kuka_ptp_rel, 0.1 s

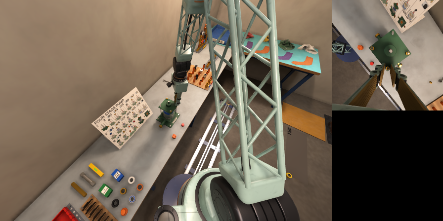R joints -9 45 122 1 13 -92, 662 98 1016, 0 0 -100, 99 17 0, 22. Torso joints 343. Base. Head -2 55. Camera 52 207 1761, 58 -2 -82, -4 -100 0

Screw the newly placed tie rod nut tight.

PTP_REL {A1 -0.02, A2 -0.01, A3 0.03, A4 -0.04, A5 -0.02, A6 0.05}
GRIP(0.0)
